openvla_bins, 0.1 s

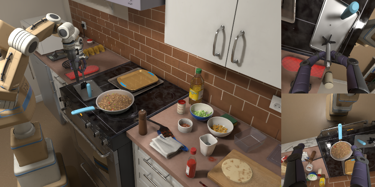R -352 -108 1296, 3 83 56, -41 -50 77, 126, tips 0 -74 146, 0 74 147. L -445 -177 1851, 3 83 56, -52 49 -70, 11, tips 0 14 146, 0 -14 146. Base. Camera 1946, -3 -83 -56

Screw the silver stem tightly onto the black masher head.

128 128 128 128 128 128 255 128 128 128 128 128 128 129 129 129 128 128 128 0 128 128 128 128 128 128 128 128 128
